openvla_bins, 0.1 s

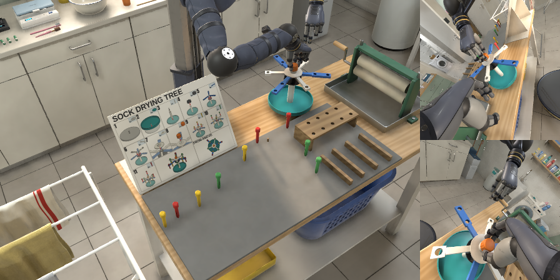R 332 -295 1576, 5 71 71, 64 -56 52, 23, tips 15 28 124, 24 65 125, 6 67 125, -10 42 56, -22 42 51. L 423 -441 1715, 5 71 71, 22 -70 68, 35, tips 15 -22 124, 23 -72 125, 6 -72 125, -10 -40 66, -21 -39 60. Base. Camera 1984, -5 -71 -71

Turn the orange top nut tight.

128 128 128 129 154 154 22 128 128 128 128 128 128 128 128 128 128 128 128 128 128 128 128 128 128 128 128 128 93 128 128 128 128 128 128 128 128 128 128 128 128 128 128 128 128 128 128
